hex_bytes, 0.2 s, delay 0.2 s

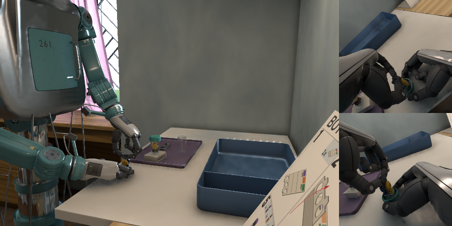R -139 316 778, 45 41 79, 87 -2 -49, 21, tips 16 21 124, 15 69 125, 7 44 67. L -136 280 785, -7 100 -7, -92 -4 38, 8, tips 18 -31 107, 18 -62 108, 6 -46 62. Base. Camera 326, 0 17 99, 100 0 0

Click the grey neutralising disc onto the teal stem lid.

800800800800800800F108008008008008008008008008007F07FD83E800800800FFF8027CF7E48068257ED80080D80E800800800
